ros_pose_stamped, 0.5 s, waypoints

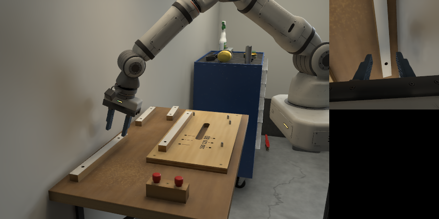R 721 155 72, 26 -8 -96, 92 -27 27, 46. Base. Camera 520 1109 439, 5 -95 -30, -100 -5 0
pose: {position: {x: 0.7207, y: 0.1549, z: 0.0716}, orientation: {x: 0.793, y: 0.594, z: 0.080, w: 0.112}}
gripper: {position: 0.0462}
base: {forward: 0.0000, left: 0.0000, turn_left: 0.000}

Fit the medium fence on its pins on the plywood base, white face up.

pose: {position: {x: 0.7339, y: 0.1509, z: 0.0216}, orientation: {x: 0.794, y: 0.595, z: 0.072, w: 0.098}}
base: {forward: -0.0001, left: 0.0000, turn_left: 0.000}
